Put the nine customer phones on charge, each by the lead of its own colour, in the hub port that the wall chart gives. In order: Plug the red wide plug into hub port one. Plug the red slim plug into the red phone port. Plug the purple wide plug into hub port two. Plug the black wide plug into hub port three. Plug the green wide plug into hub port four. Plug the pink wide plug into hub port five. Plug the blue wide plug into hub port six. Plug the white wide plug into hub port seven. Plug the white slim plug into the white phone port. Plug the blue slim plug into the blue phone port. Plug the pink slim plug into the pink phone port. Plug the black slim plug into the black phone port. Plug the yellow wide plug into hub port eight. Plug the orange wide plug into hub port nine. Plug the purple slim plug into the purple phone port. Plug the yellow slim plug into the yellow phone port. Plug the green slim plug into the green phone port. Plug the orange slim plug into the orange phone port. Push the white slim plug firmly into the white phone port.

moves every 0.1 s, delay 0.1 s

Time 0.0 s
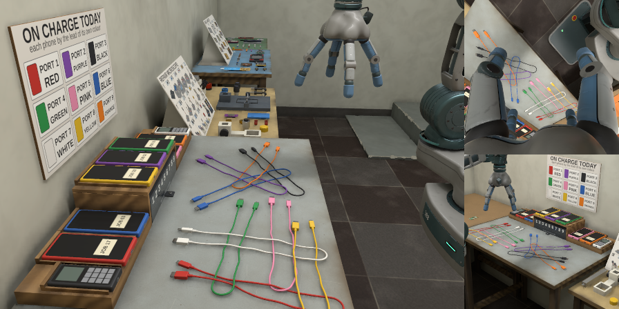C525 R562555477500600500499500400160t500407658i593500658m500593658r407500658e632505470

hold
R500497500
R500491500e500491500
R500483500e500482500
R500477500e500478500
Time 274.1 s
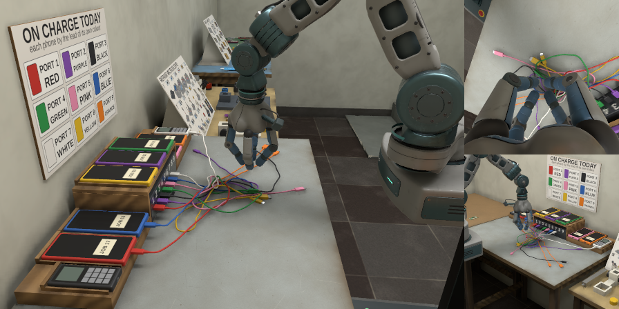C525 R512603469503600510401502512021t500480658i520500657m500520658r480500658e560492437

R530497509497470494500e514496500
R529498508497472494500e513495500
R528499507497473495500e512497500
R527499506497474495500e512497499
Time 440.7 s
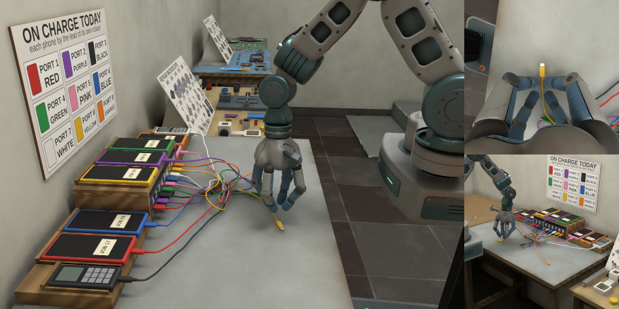C525 R525618443504599487414510550022t500479658i521500657m500520657r480500657e563496434

hold
hold
R501506495
R502512491499501500500
R502512491
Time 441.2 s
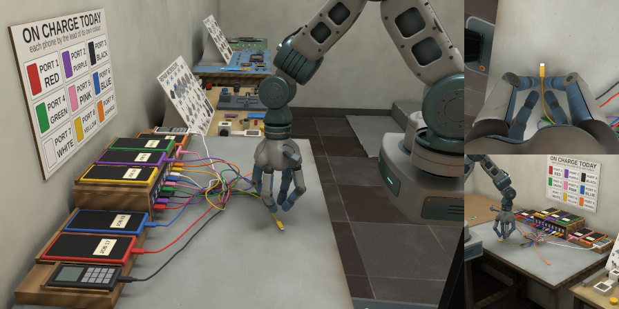C525 R526619442504599487414510550022t500479658i521500657m500520657r480500657e563497434

R501509495
R501507498
R500507499
R500506500
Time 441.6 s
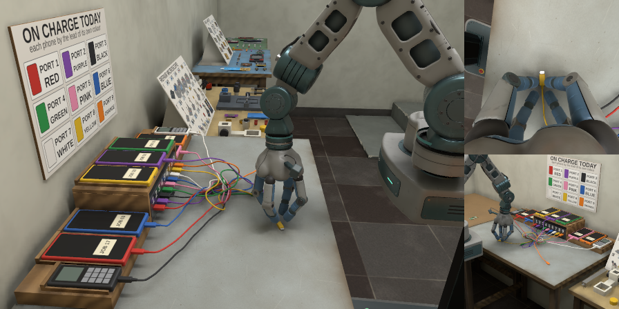C525 R526624439504599486415510551022t500479658i521500657m500520657r480500657e561499434

R500505500
hold
hold
hold
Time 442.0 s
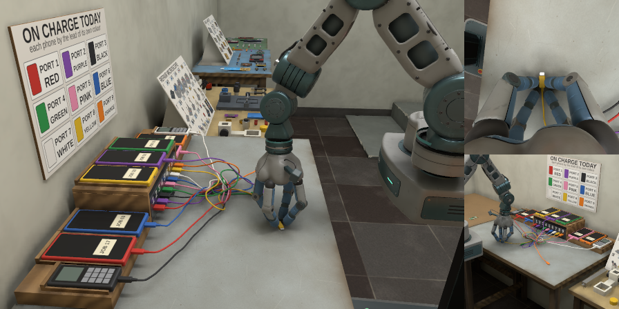C525 R526626439504599486415510551022t500479658i521500657m500520657r480500657e559500435

Rt500505500i495500500m500495500r505500500
hold
Rt500506500i495500500m500495500r505500500
Rt500506500i495500500m500495500r505500500
Rt500505500i495500500m500495500r505500500
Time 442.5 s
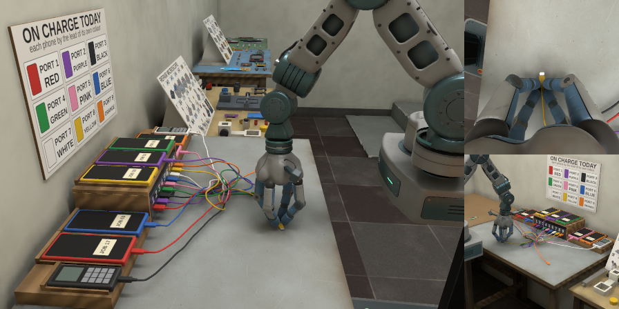C525 R526626439504599486415510551012t500485658i516500658m500516657r484500657e559500435

Rt500506500i495500500m500495500r505500500
Rt500501500i499500500m500495500r505500500
R500501501t500501499m500495500r506500500
Rm500494500r506500500
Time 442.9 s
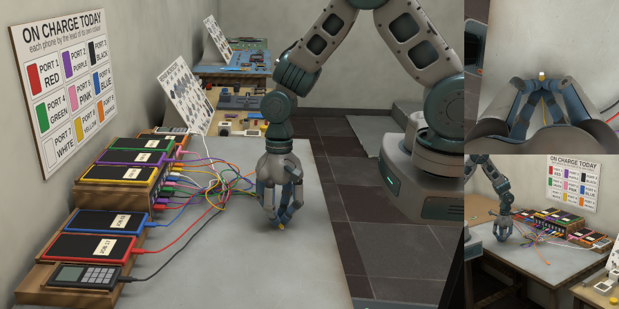C525 R526626439504599486415510551005t500487659i514500659m500511658r488500658e559500435

Rt500508496i489500495m500491495r509500495
R500501500t500518490i475500485m500478484r523500484
Rt500526484i463500474m500466472r535500472
Rt500528481i461500470m500465471r535500471
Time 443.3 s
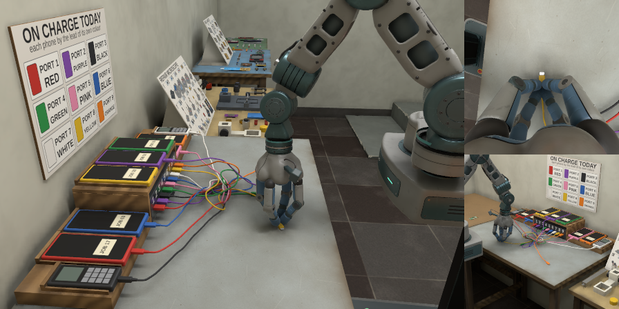C525 R526626439504599486415510551002t500487658i514500658m500508657r492500657e559500435

Rm500466472r534500472
Rt500528482
hold
hold
R500498500
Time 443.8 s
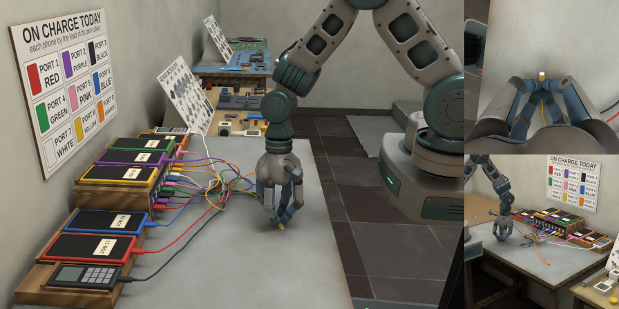C525 R526626439504599486415510551002t500487658i514500658m500508657r492500657e559500435

R500496500
R500491500t500526484i464500474m500469476r531500476
R499487500500501500500t500522488i470500481m500475483r525500483
R495488498500506500500
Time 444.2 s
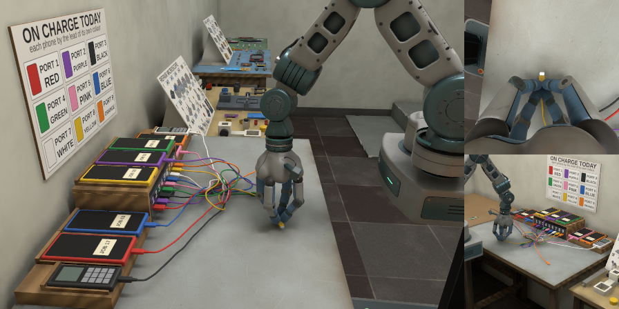C525 R526624439503599486415510551002t500487658i514500658m500508657r492500657e560499435

R490490497500511500500r525500482
R486490496500515500500
R483489495499517500500t500523486i468500479m500474481r526500481
R482488494499518500500t500525484i465500476m500471478r529500478
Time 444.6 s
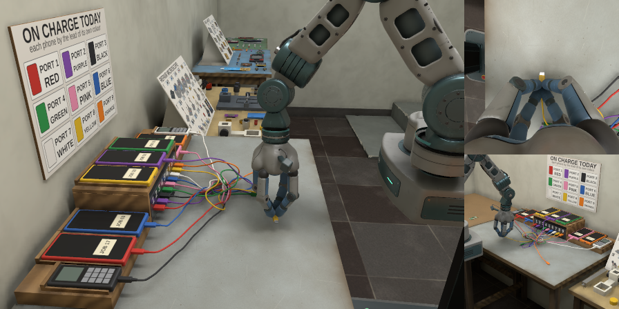C525 R522619438501599486423510563001t500487659i514500659m500508657r492500657e562497433

R482488495500519500500t500527482i462500472m500468474r533500474
R482489496500519500500t500528481i461500470m500466472r534500472
R482489498500519501500
R482489499499518501500
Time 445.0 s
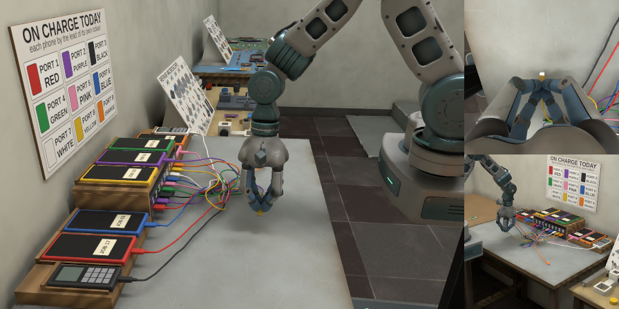C525 R514614436498599486444510582002t500487659i514500659m500508657r491500657e562496431

R482490500499518500500
R481491502500519500500
R480491504500519500500
R481491504500518501500
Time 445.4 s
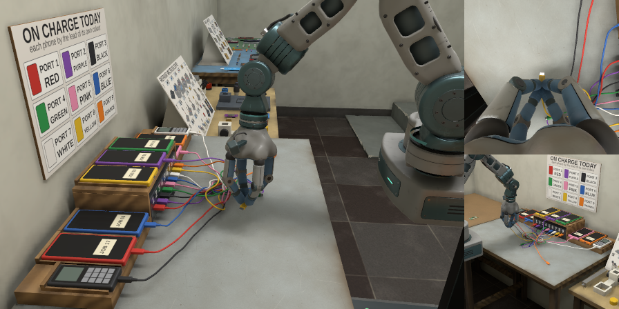C525 R506610436493599487469511594002t500487659i514500659m500508657r491500657e561495431

R481492505500518501500
R480492505500519501500
R480492505500519500500
R481491505500518500500
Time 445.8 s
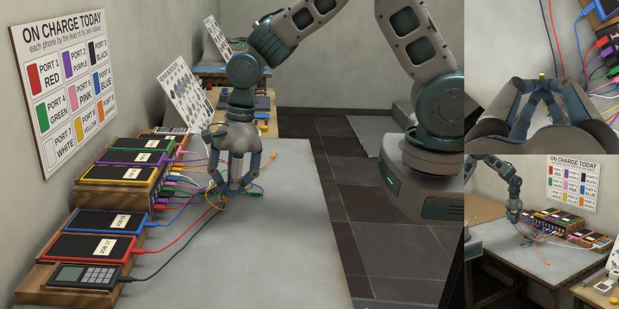C525 R498606438489599489496510599002t500487659i514500659m500508657r491500657e558496431

R481492505500519501500
R479493505500519501500
R479494506500518501500e492507500
R478495507500518501500e490509500
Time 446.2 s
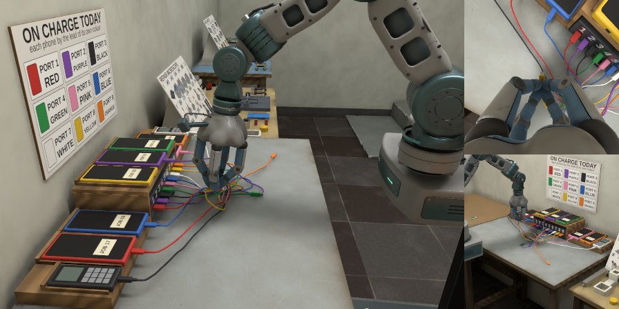C525 R489602440486599493524511596002t500487659i514500659m500508657r492500657e555497431

R477496507500519501500
R475498507500519500500
R474501509500519500500
R474502509500518501500
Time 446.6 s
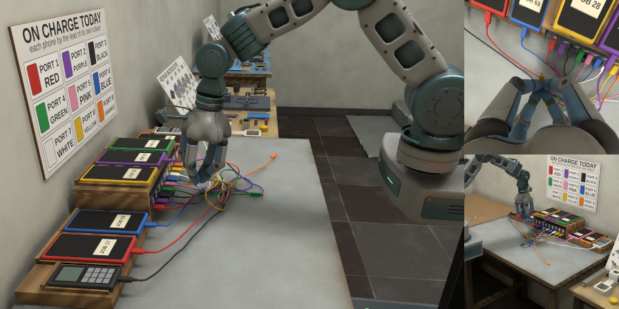C525 R479601443485599496550511586002t500487659i514500659m500508657r491500657e550500432

R474502509500517501500
R478502507500514501500
R484501505500510501500
R492500503500505501500t500526483i464500474m500469476r532500476
